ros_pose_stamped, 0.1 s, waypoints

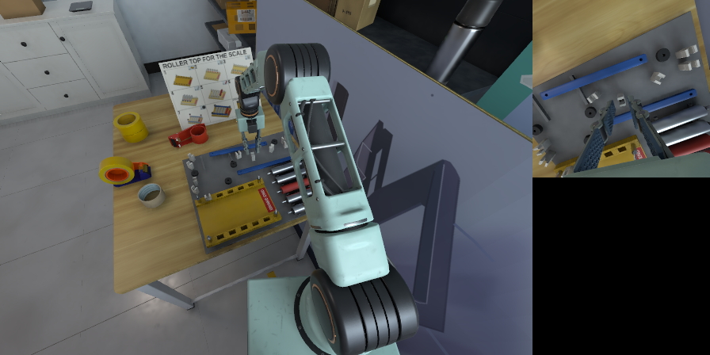R 635 153 74, 0 0 -100, 18 -98 0, 29. Camera -7 131 734, 59 -3 -80, -6 -100 0
pose: {position: {x: 0.6345, y: 0.1534, z: 0.0736}, orientation: {x: -0.996, y: -0.091, z: -0.002, w: 0.000}}
gripper: {position: 0.0292}

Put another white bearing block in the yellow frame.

pose: {position: {x: 0.6327, y: 0.1524, z: 0.0460}, orientation: {x: -0.994, y: -0.108, z: -0.001, w: 0.002}}
